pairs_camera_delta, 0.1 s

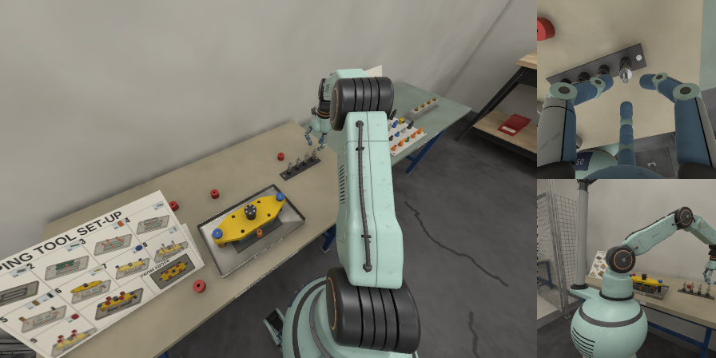R 223 -162 889, 0 64 77, 97 20 -16, 39, tips 0 -27 147, 24 14 147, -23 13 147. Base. Camera 694, 0 -64 -77

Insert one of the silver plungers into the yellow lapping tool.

position x=-1 y=+6 z=+8 grip=-7 thumb thumb_x=+0 thumb_y=+4 thumb_z=-1 index index_x=-6 index_y=-3 index_z=-2 middle middle_x=+6 middle_y=-3 middle_z=-2 | base forward=+0 left=+0 turn_left=+0.0
